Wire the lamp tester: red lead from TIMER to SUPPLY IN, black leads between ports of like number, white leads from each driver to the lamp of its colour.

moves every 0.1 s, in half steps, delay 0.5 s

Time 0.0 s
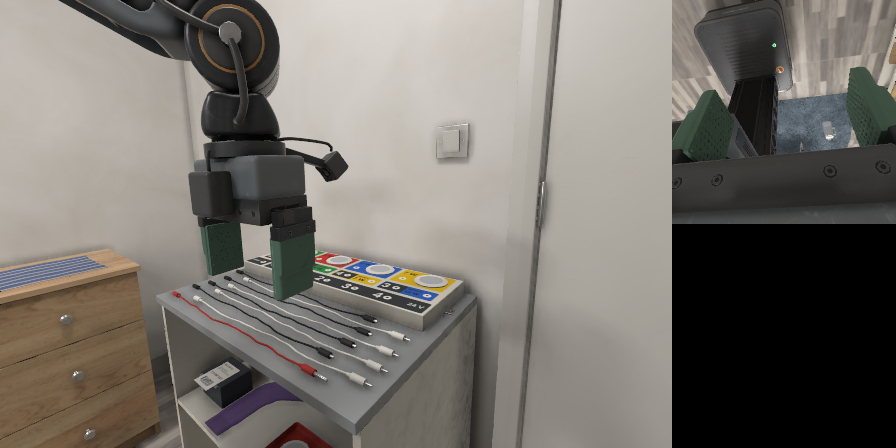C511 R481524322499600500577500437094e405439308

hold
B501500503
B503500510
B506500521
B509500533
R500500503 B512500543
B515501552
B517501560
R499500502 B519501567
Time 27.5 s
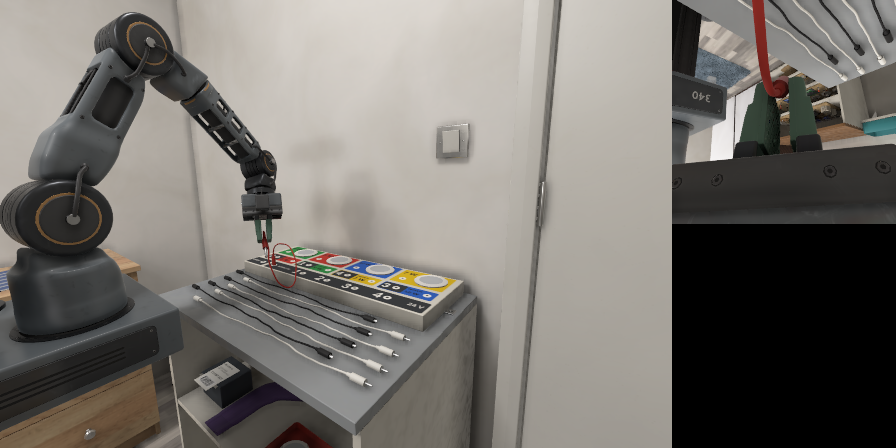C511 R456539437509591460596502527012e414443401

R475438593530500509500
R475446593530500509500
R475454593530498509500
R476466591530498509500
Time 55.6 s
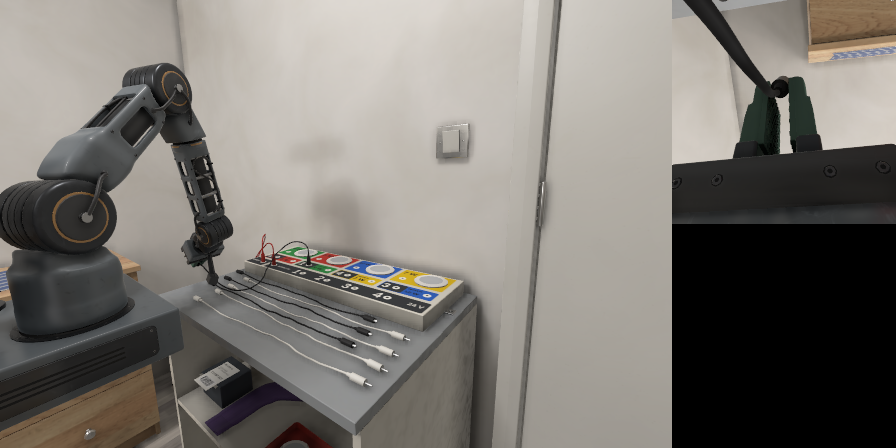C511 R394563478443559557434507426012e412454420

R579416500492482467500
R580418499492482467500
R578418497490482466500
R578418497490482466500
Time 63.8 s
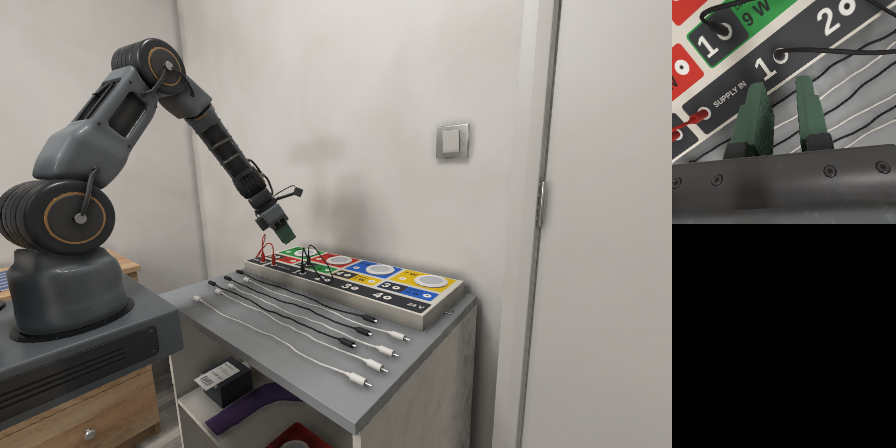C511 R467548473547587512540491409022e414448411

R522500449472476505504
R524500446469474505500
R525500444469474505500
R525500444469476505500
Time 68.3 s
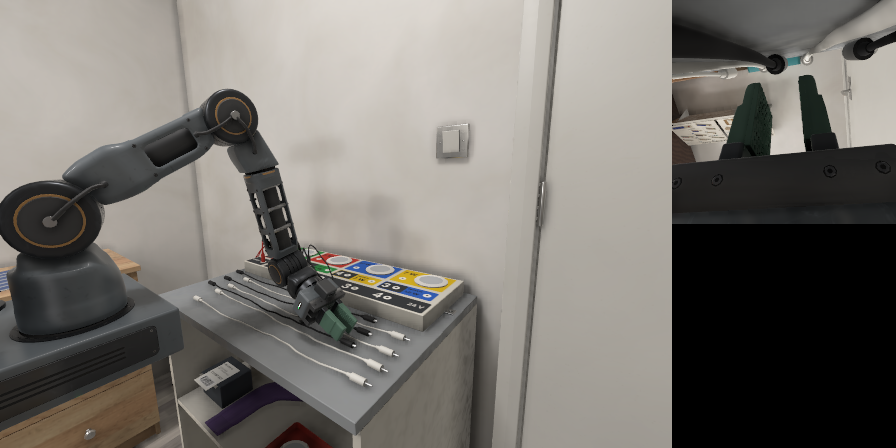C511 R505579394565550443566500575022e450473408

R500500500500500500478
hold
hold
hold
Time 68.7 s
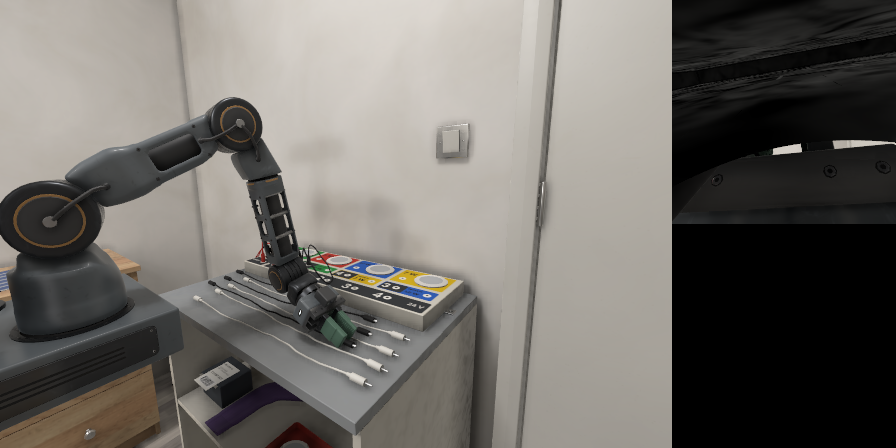C511 R505583394565550443566500575022e452476409

hold
hold
hold
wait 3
R499478502
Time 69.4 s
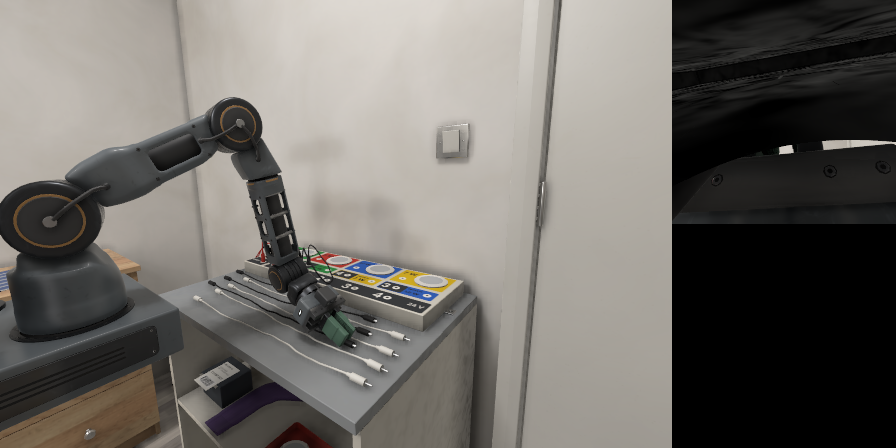C511 R505583394565550443566500575012e452476409

R495452504
R491424509502500501500
R492410511505500504500
R494414515513502507500
R496426519519506511500
R496432526524508518500
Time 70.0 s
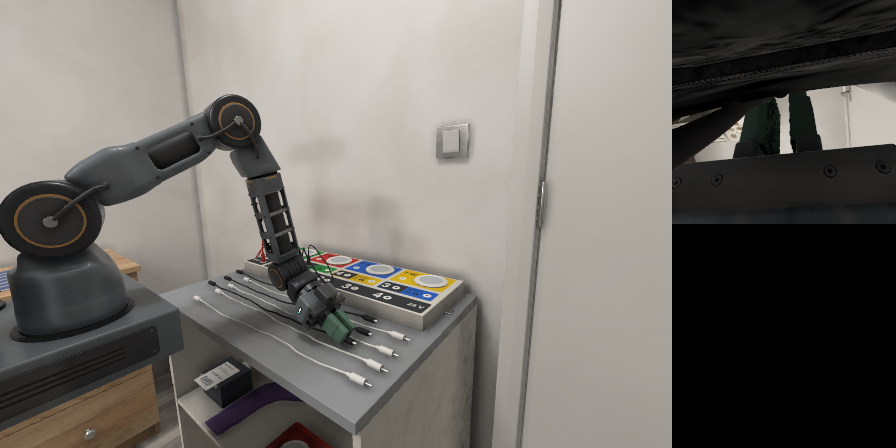C511 R505580394565550443566500576012e451475409

R495432534528510520500
R494440543530510519500
R493452551532508521500
R492472559532508521500
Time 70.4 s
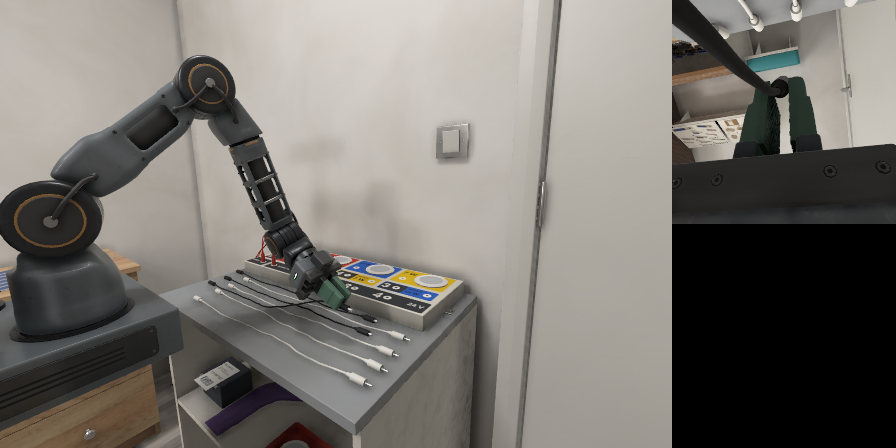C511 R503562397563556446566497575012e442460404

R492488559532510521500
R492498559531510522500
R492502559532508523500
R491504557534508522500
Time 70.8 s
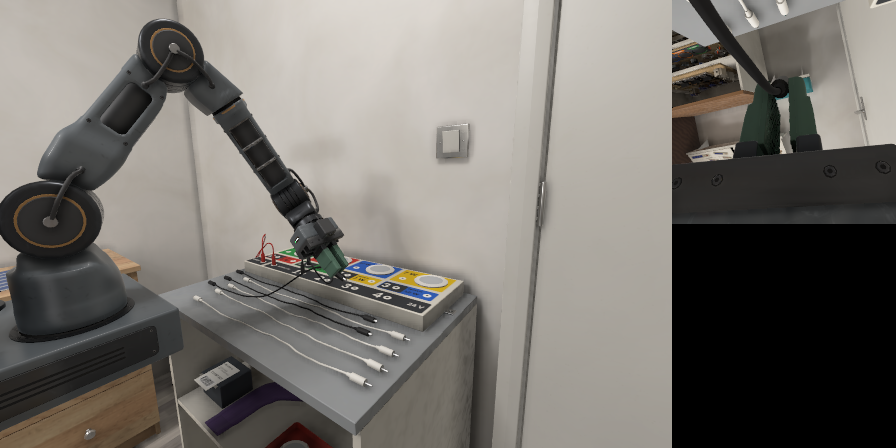C511 R502549405550574455572492569012e432449397

R492504559532510521500
R492502559532510521500
R491502560532510523500
R489500559534510522500
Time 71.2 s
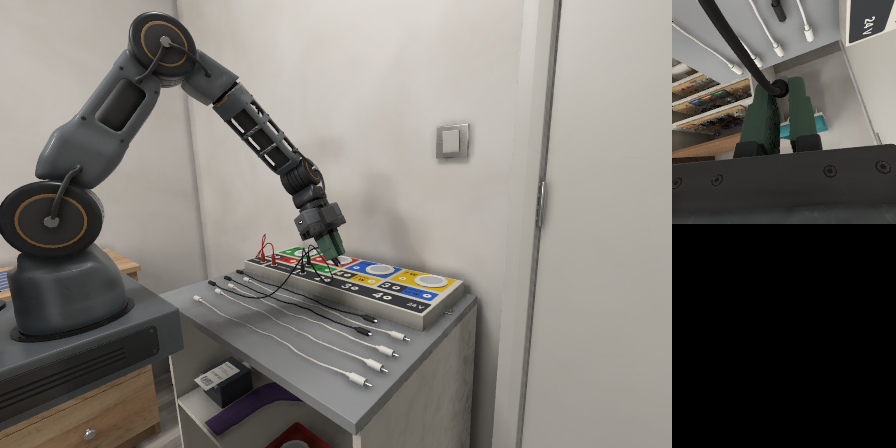C511 R500547417535589471578489562012e429447395

R489500559532510521500
R491502557532508521500
R492500559531508522500
R492500559531510522500
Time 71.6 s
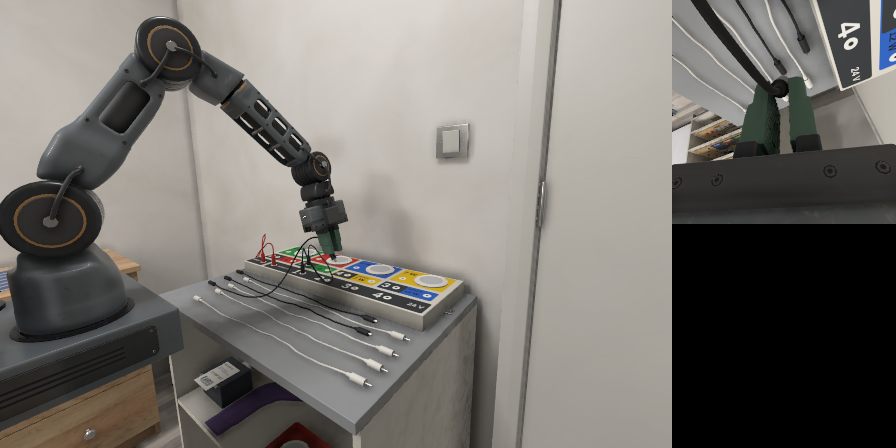C511 R498547430519598491584488554012e431448396

R492498556532510521500
R492500549534510522500
R494502543532510521500
R493522534528508520500
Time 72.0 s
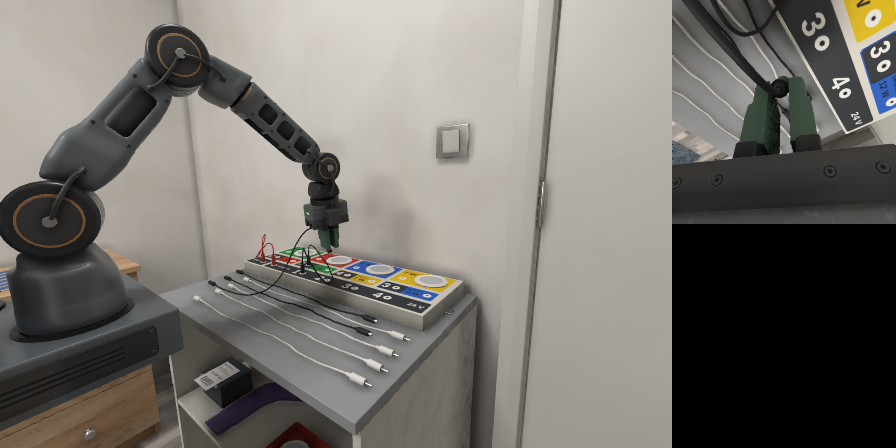C511 R496547442504599513588490545012e434451397

R496546526523506516500
R498576516516504512500
R499592509510504507500
R498580503
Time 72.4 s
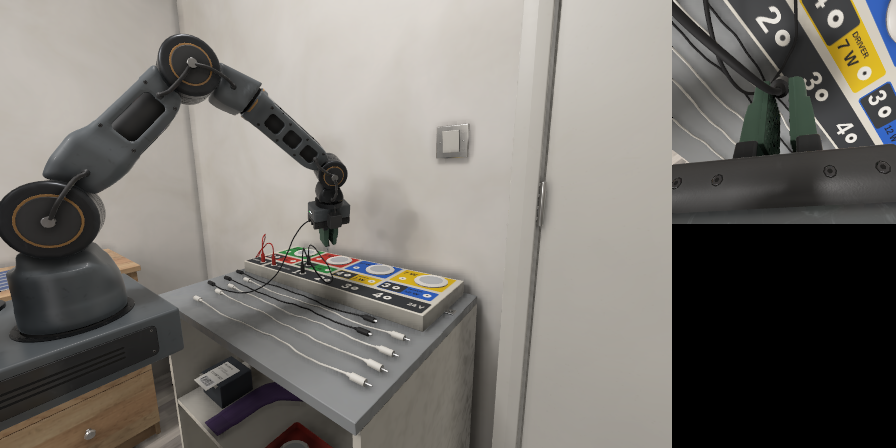C511 R495547454491593536593495537012e438454398

R498558499
R500528500
R500510500
hold
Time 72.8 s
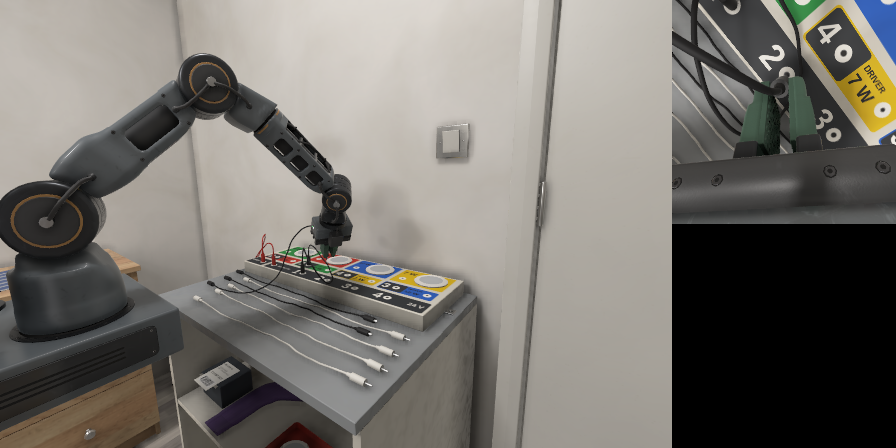C511 R494559459483585549594499533012e445461400

hold
hold
hold
hold
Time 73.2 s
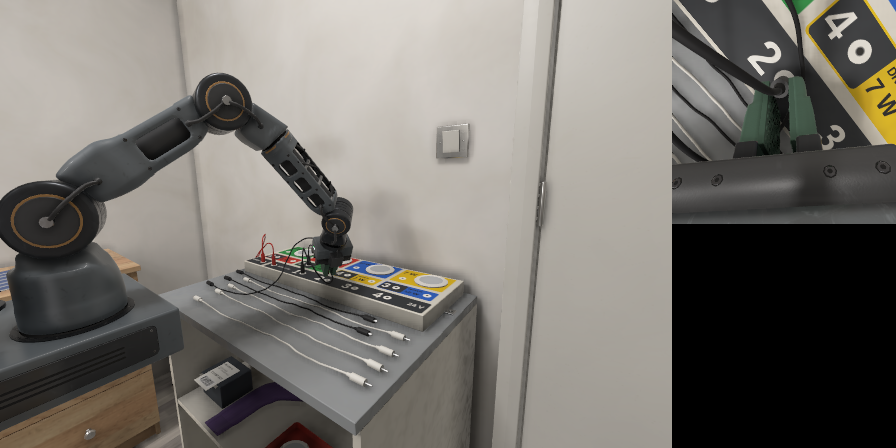C511 R494569459483585550595500532012e449468403

hold
hold
hold
hold
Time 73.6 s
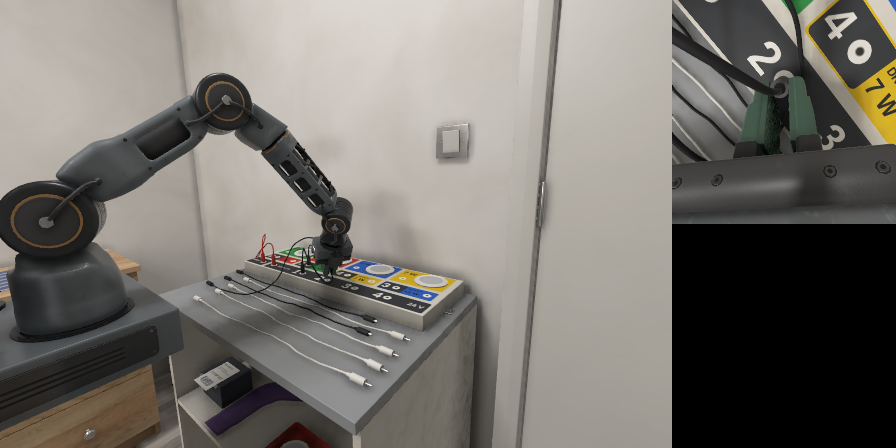C511 R494569459483585550595500532012e449468403

hold
hold
hold
R500504500
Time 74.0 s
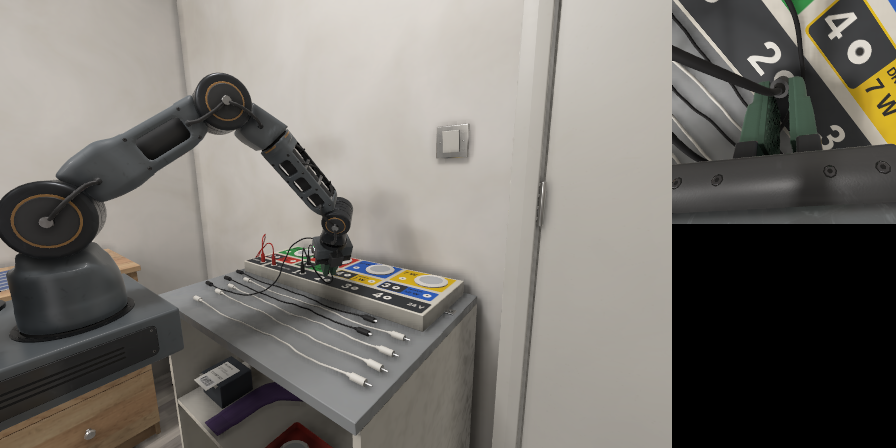C511 R494569459483585550595500532012e449468403

R499506502
R499508502499500502500
R499510502
R500512500
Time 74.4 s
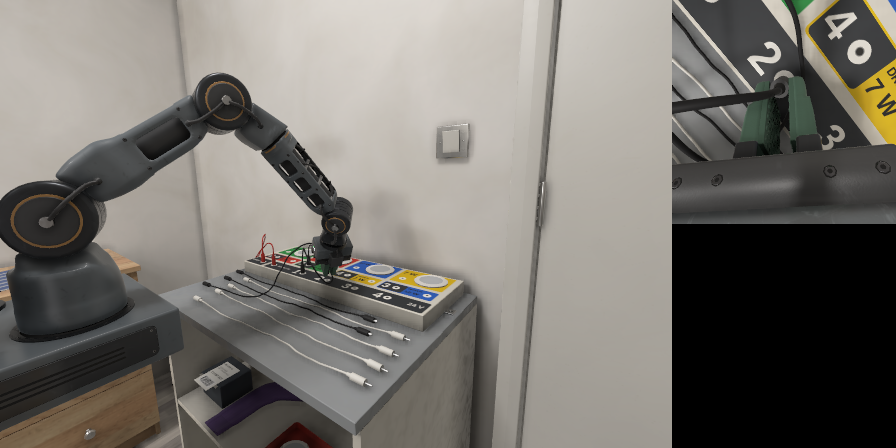C511 R494569459483585550595500532012e449468403

R500514500
R500516500
R500520500
R500526500500500500500
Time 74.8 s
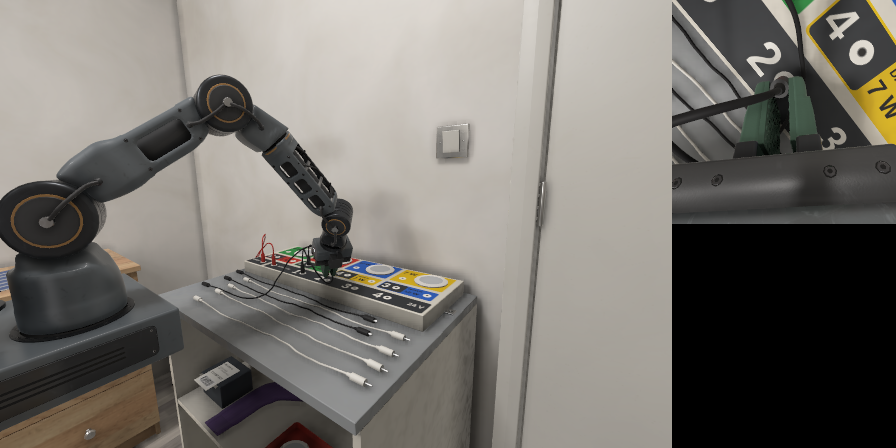C511 R494570459483585550595500532012e450468403

R500530500
R500534500
R500532500
R500530500
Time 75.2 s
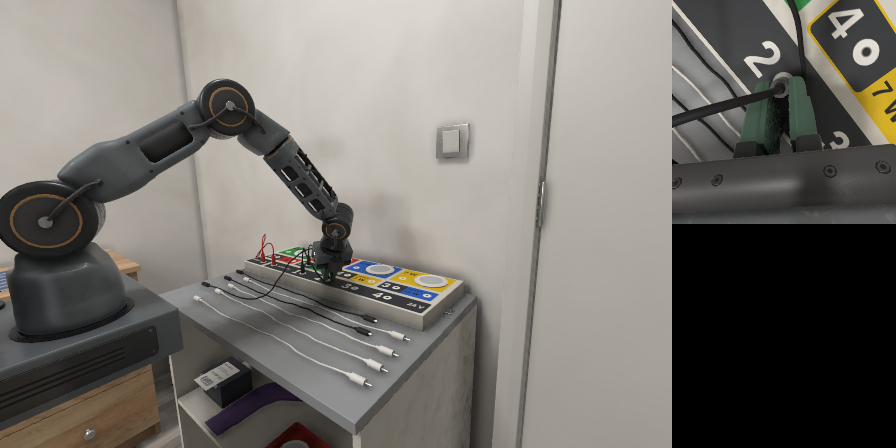C511 R493572459483585550595500532012e451470404

hold
R501530498
hold
R501526498
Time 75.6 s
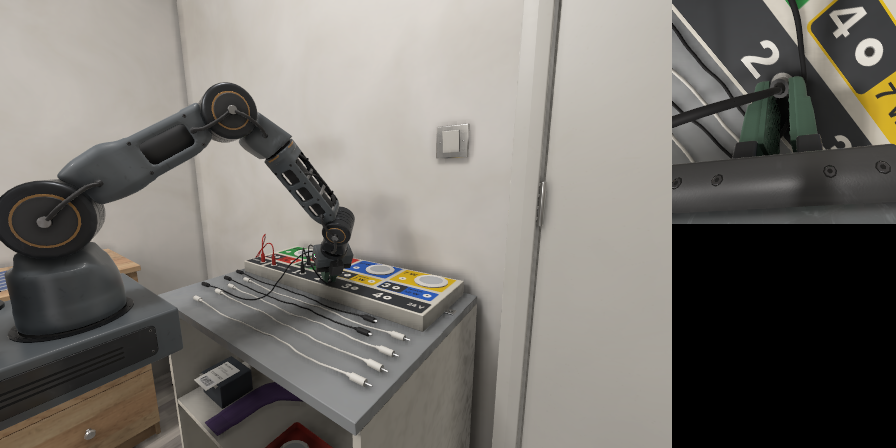C511 R494574459482583552595500532012e452471404

R501512498
R501498498
R501496498
hold
R501496498
hold
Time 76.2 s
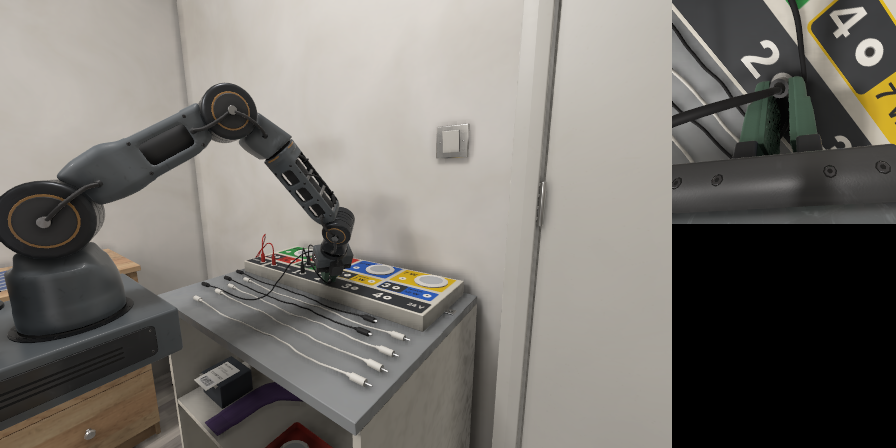C511 R494574459482583552595500533012e452472404

R500496500500500500510
hold
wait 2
R501498496
R504482488
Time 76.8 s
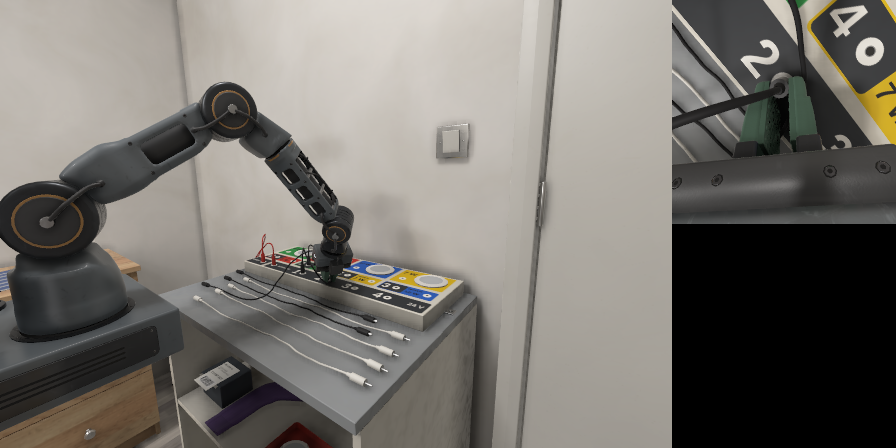C511 R494574459482585550595501532012e451471404

R505460479
R509432474500502500500
R509412474499504502500
R502406484496506505500
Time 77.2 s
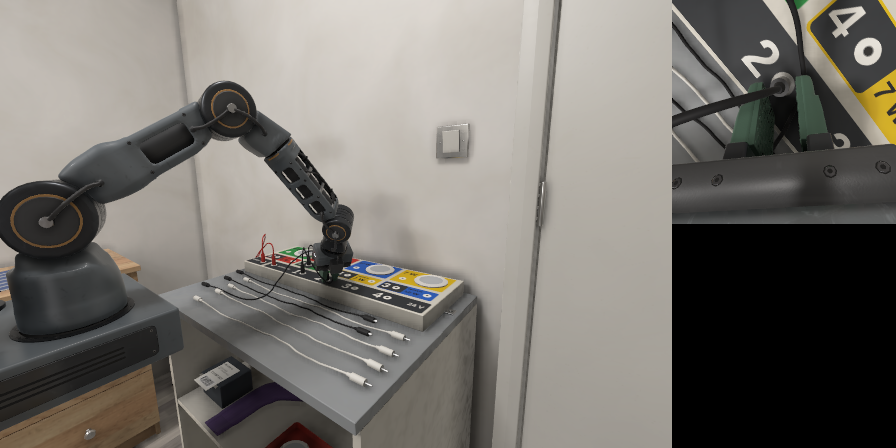C511 R494573459482585550595501532022e451471404

R494414495493510510500
R488432503489516515500
R482450504487520518500
R476474505486524519500
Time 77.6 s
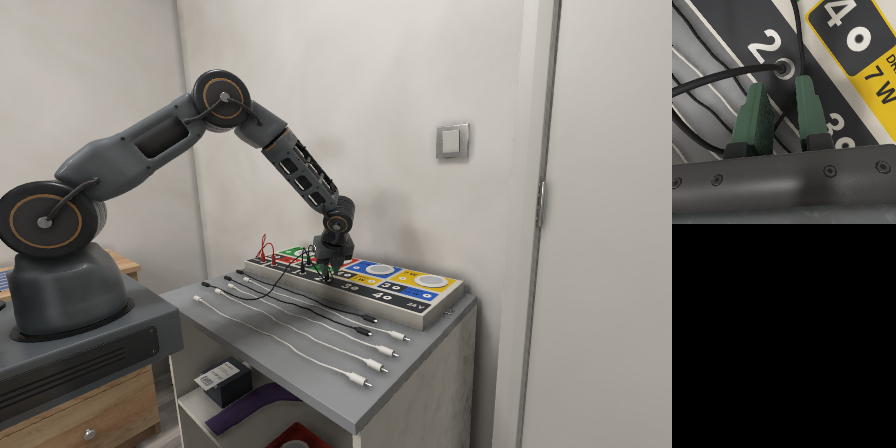C511 R495566456483585550595501532022e449465401

R471492509485526521500
R466502510485528524500
R460502511485528524500
R452500512484528523500
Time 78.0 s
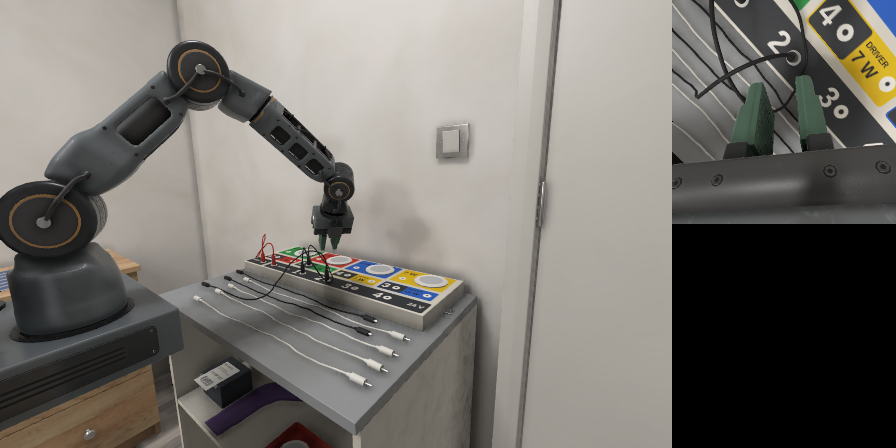C511 R494548454481586548597508524022e442456397

R448500514484528523504
R444500516484526523500
R441500517484526523500
R441500517484528523500
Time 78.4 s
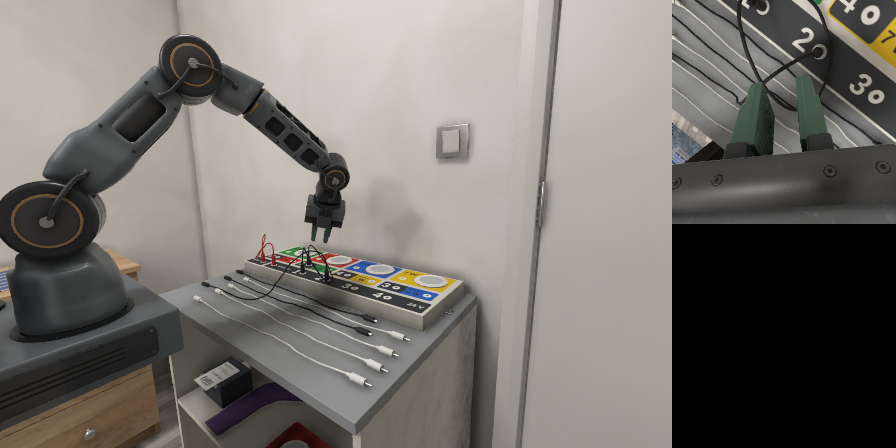C511 R488544455476588542597524504022e439454398

R441500517485528524500
R441498517485528524500
R440500518484528523500
R440500518484528523500
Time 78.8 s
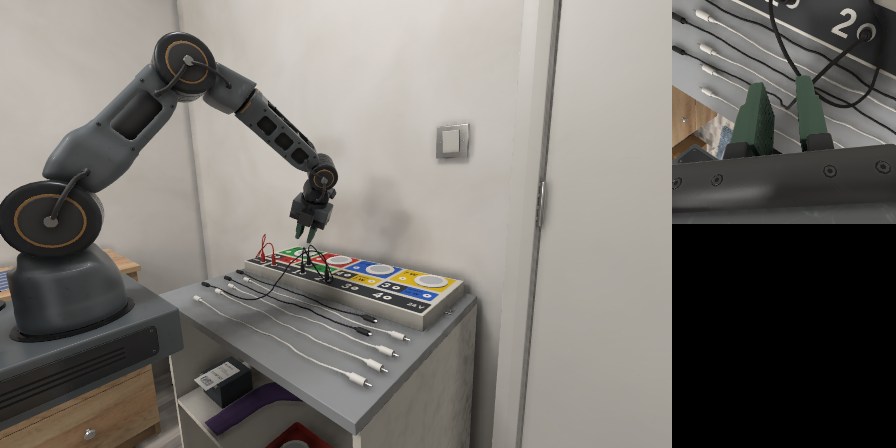C511 R477544458470588537590539481022e435452400

R440500518485528524500
R441498517485526524500
R440498518484526523500
R440498518484528523500
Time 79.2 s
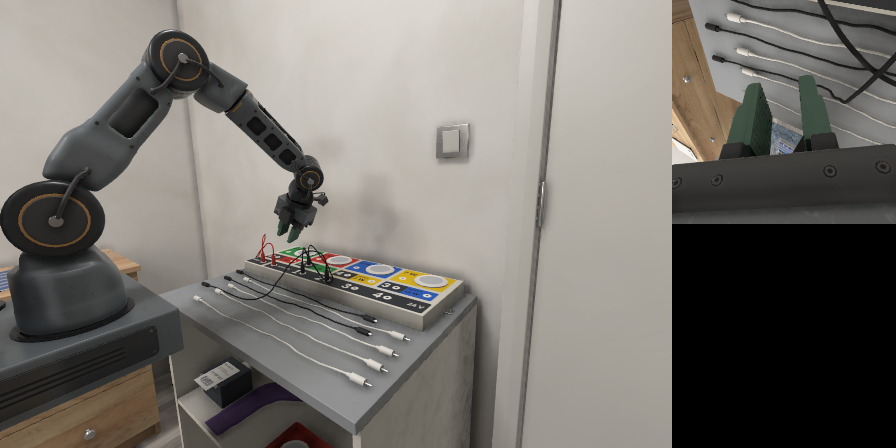C511 R465544461463587533577549458026e431451401

R440500518484528523500
R443498518485528524500
R443498518485528524500
R440498518484526523500
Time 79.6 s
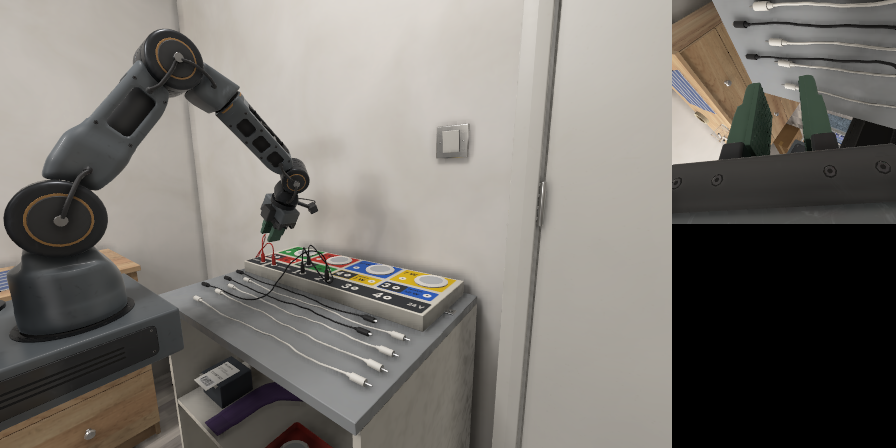C511 R452544465455584532557554438026e427449403

R440498518484526523500
R442498519485528524500
R443498518485528524500
R443498518484528523500
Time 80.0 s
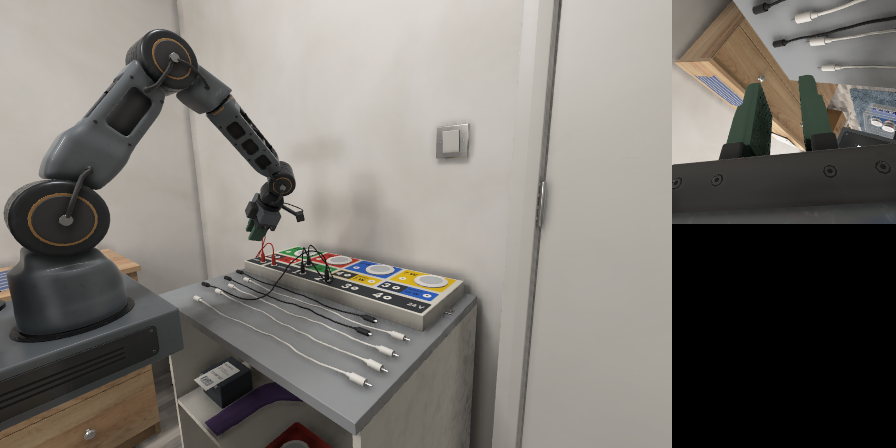C511 R440544469448579531534553422026e424449405

R442500519484528523500
R442498519484528523500
R443498518485526524500
R448498517485526524500
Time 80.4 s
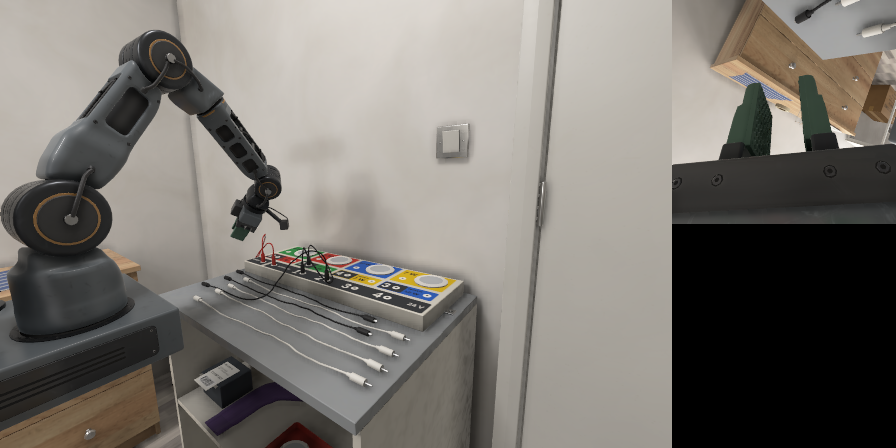C511 R427544473442574533509547412026e420448407

R451500516484528523500
R457500516484528523500
R462502512485526521500
R470522511485526521500
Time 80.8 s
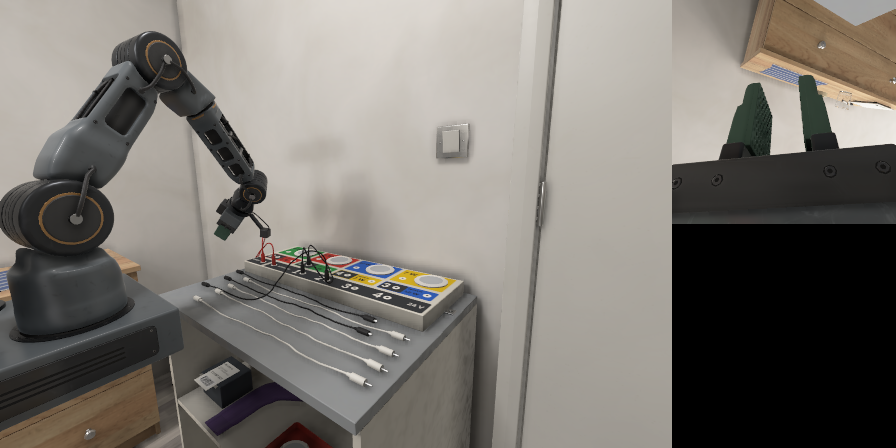C511 R415543477437569537483535408026e416447408

R474548508486524519500
R480580508489518515500
R485600507492514511500
R492608504495510506500
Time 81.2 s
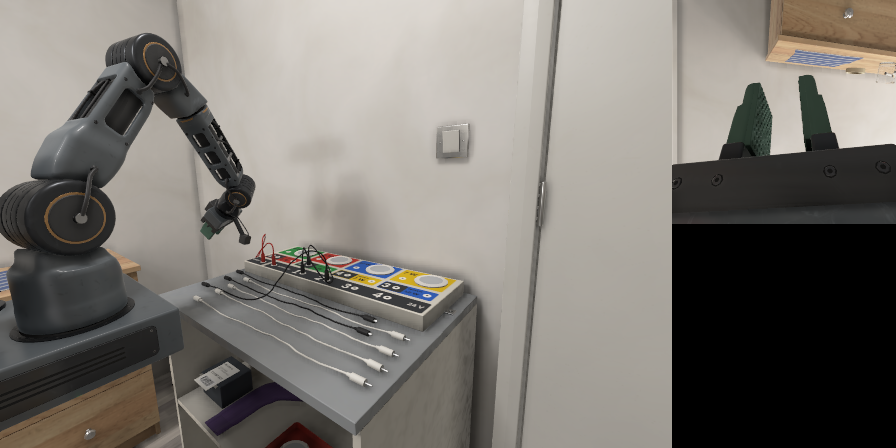C511 R404543481434563542460519410026e413447410

R496602502
R498578499500502500500
R498550499
R500522500500500500500
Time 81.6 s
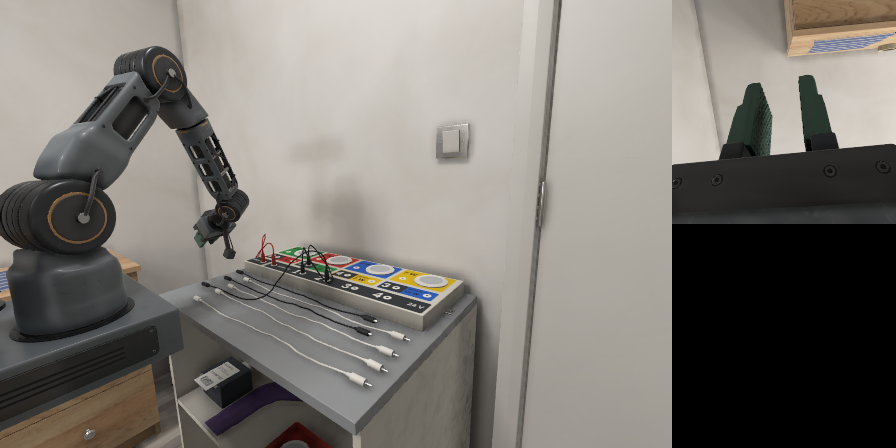C511 R398553483434558547444504417026e413452417

hold
R501500498
R501500498
R500502500500500500496
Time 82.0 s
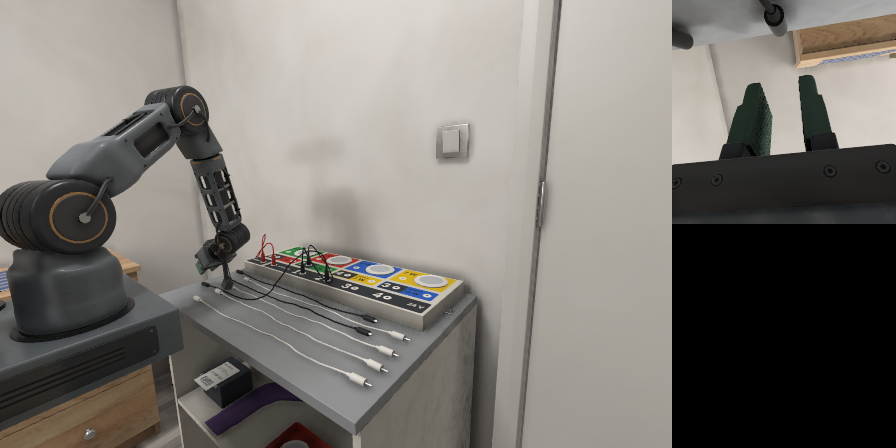C511 R397573483434557549440500420026e418466429

R498506499
R496512495502502501500
R496522495
R500530497
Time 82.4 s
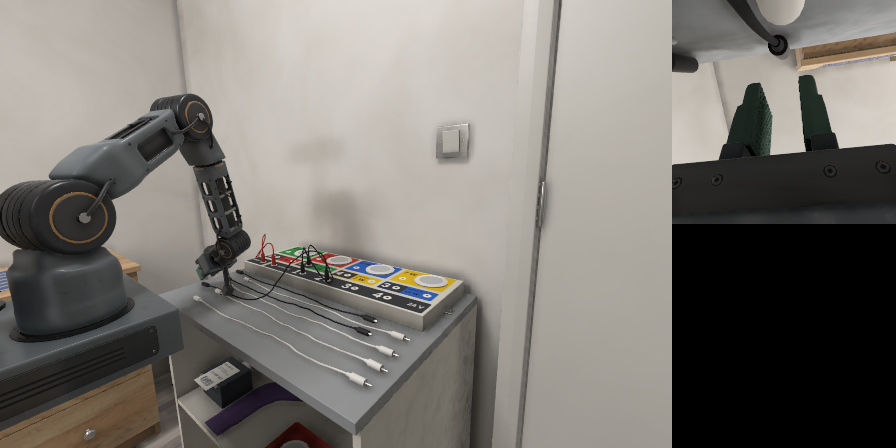C511 R397576483434557549440500420026e418468431

R500526500
R500518500
R500510500
hold
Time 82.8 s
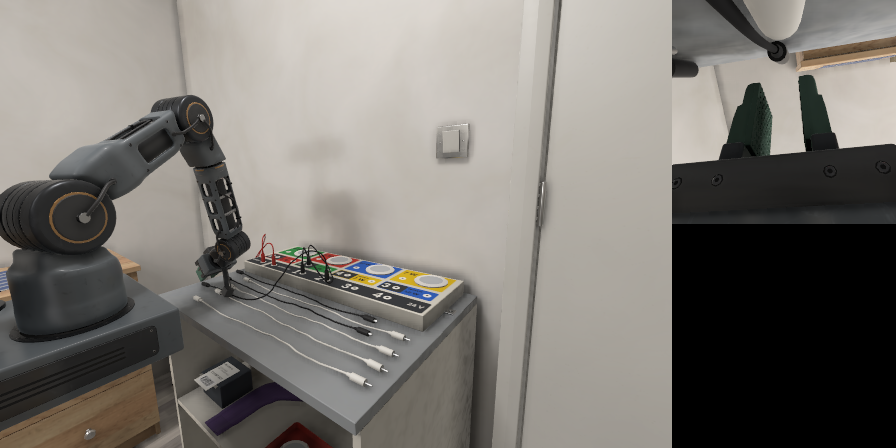C511 R397577483434557550440500420024e419469431

hold
R500502500500500500478
hold
hold
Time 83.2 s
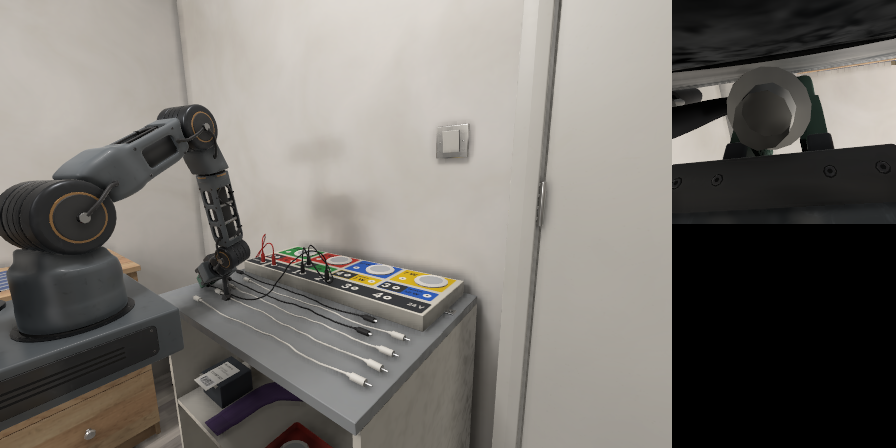C511 R396583482434556550440500420022e419474434

hold
hold
hold
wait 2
R500478503
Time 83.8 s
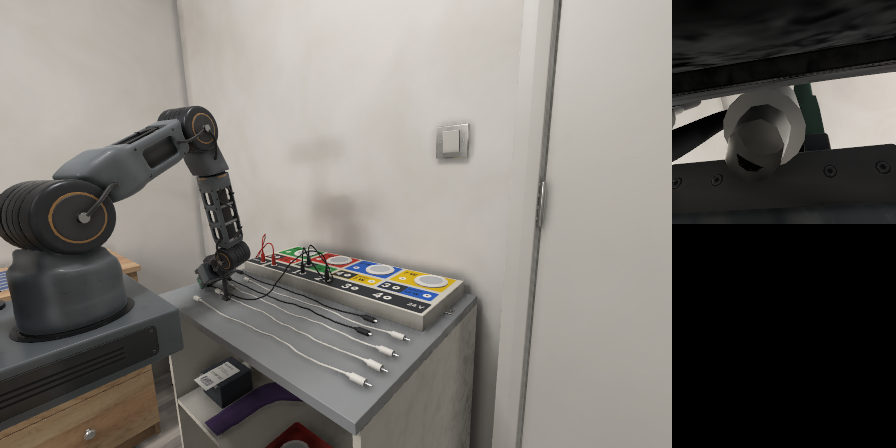C511 R396583482434556550440500420014e420474434

R500454503
R502432501500498497500
R504424501498498496500
R508436506500494490500
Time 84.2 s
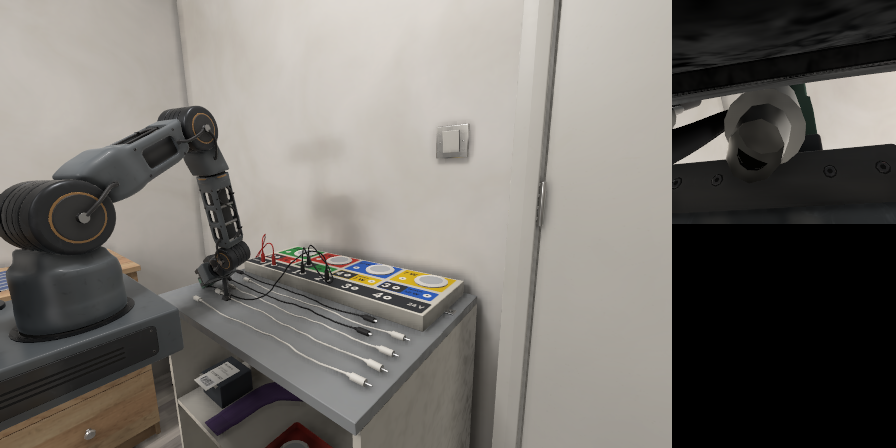C511 R396583482434556550440500420012e420474434

R512454511502490484500
R519460518502486477500
R525454520501484471500
R531444525501482468500
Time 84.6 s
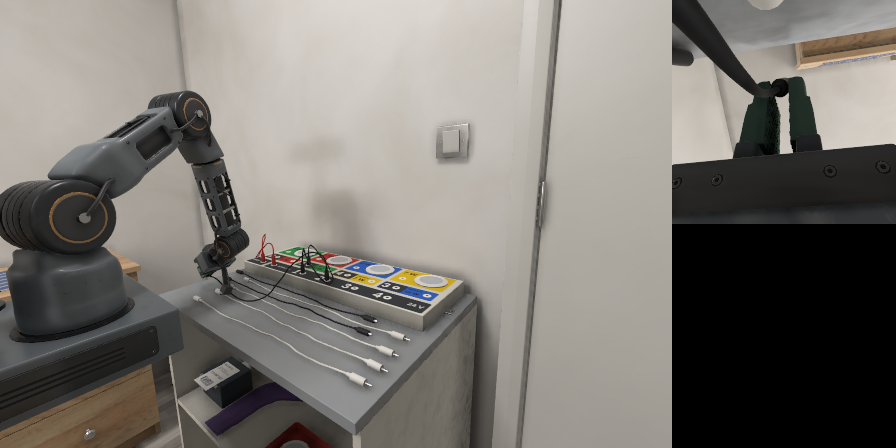C511 R397573483434557549440501420012e418467430

R535436530499480467500
R540428534500480466500
R541422535502480467500
R541418535502480467500
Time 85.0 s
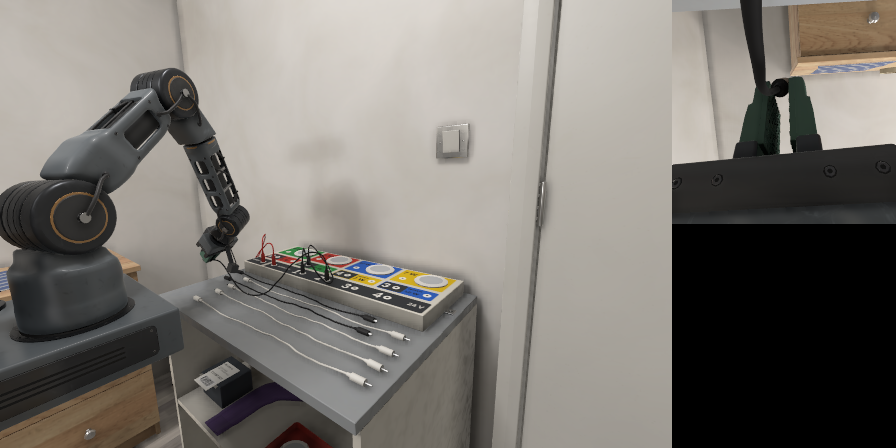C511 R400562485439565545447509415012e415458423

R543418536502480467500
R543418536500482466500
R541418535499482467500
R541418535501480468500
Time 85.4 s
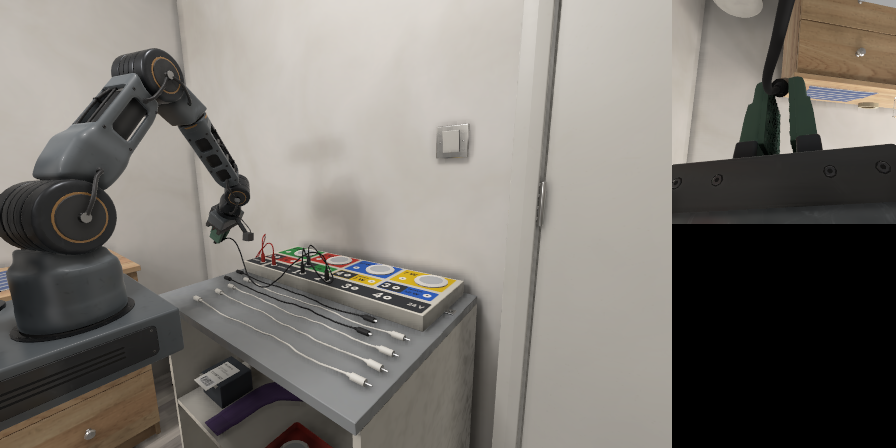C511 R407548492451579537463520409012e411451416

R543420536502480467500
R545424537502480467500
R542430538500480466500
R542438538500480466500
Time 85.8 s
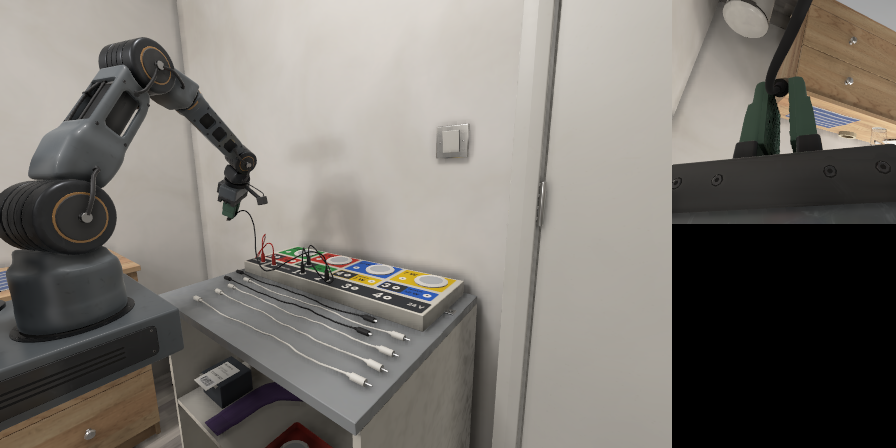C511 R417531499466589532482527405012e409448412

R543448536502482467500
R543464536502482467500
R543482536502480467500
R539506535502480467500
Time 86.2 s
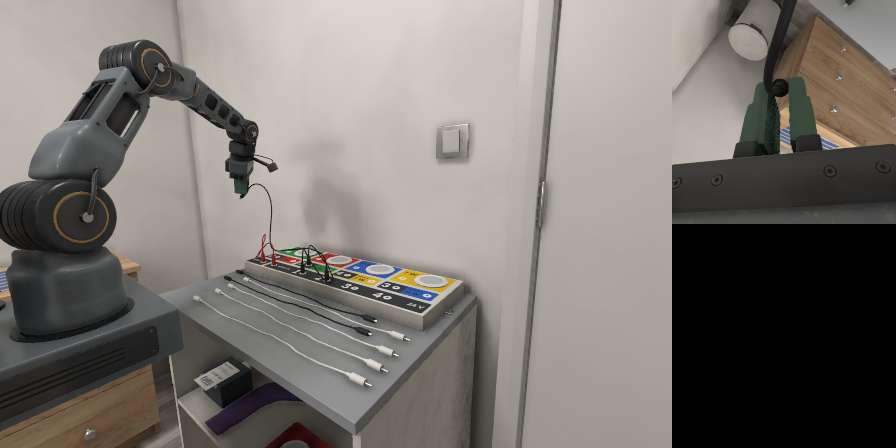C511 R426514507484594529503529405012e408448413

R535530530502480467500
R528558525502482467500
R523578519502482467500
R518596513502480467500
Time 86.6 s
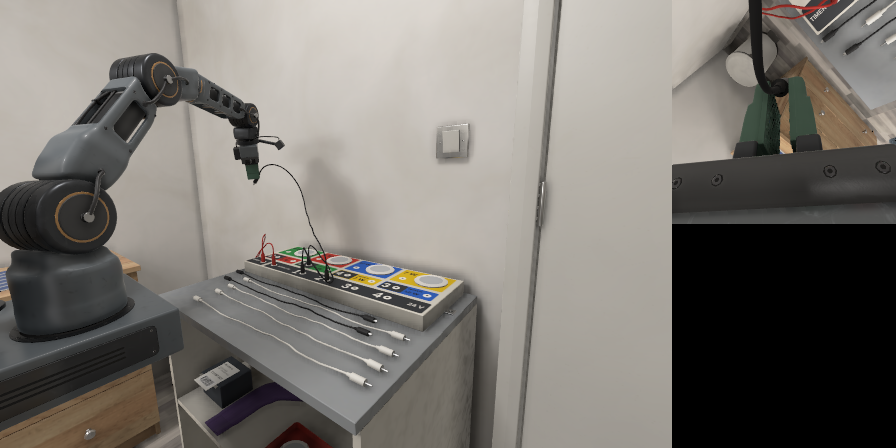C511 R435504515503596528524527407012e408452419

R513606509500480466500
R506610505501482468500
R503612502501484471500
R503612500502488477500
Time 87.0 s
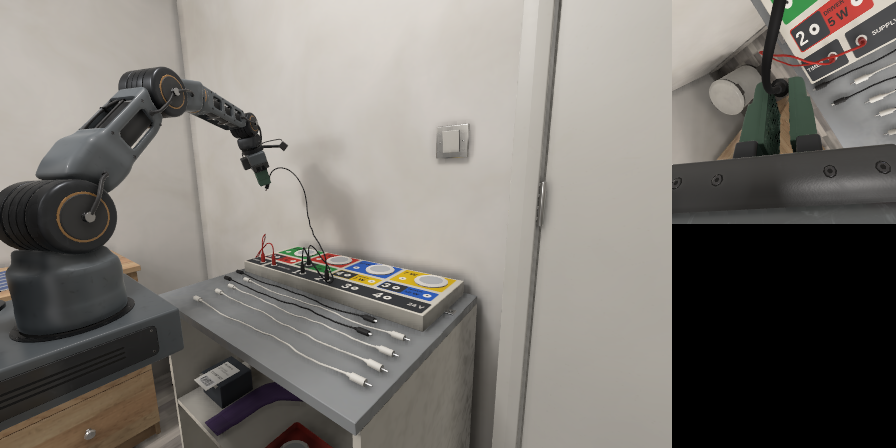C511 R442513521522593531542520411012e409457424

R500610500502490484500
R498602499
R500592497
R501574498500500500500
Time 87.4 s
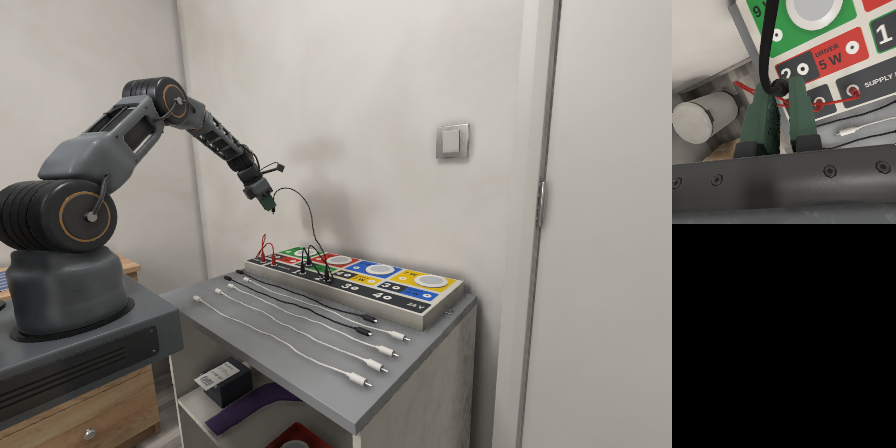C511 R444535523538585535558508419012e407460428

R500558500
R500538500
R500524500
R500510500
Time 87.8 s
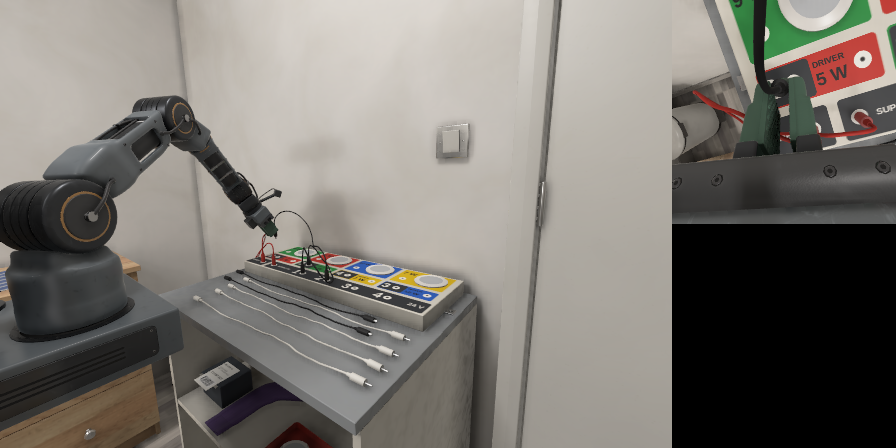C511 R444557523544581539563503422012e407468434

hold
hold
R503502500
R503506500498500499500
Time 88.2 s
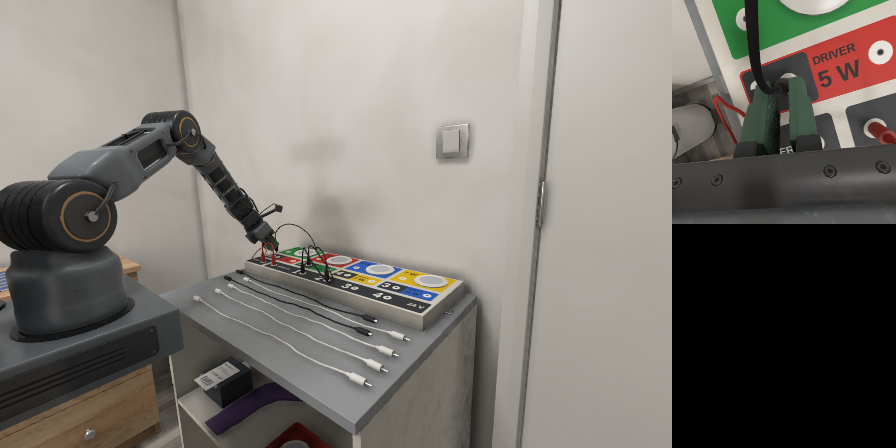C511 R444568523544581539563503422012e408475438

R503508500
R500508500
R500510500
R500514500
R500516500
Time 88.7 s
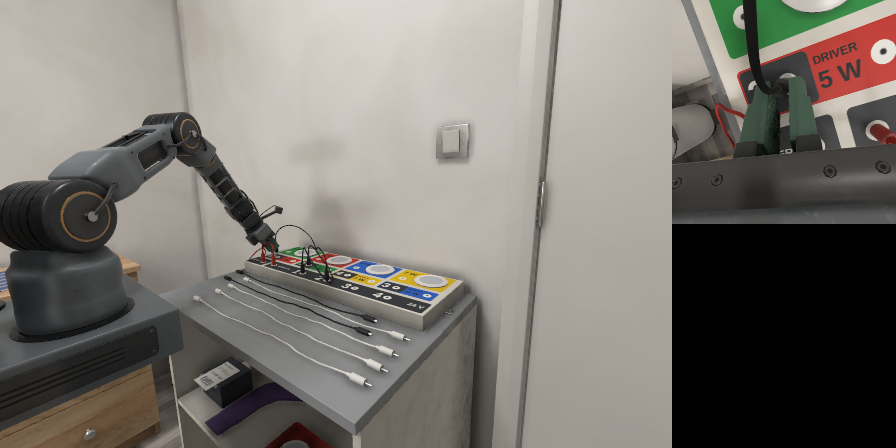C511 R445569523544581538563503422012e408476438

R500520500
R500526500
R500530500
R501532498
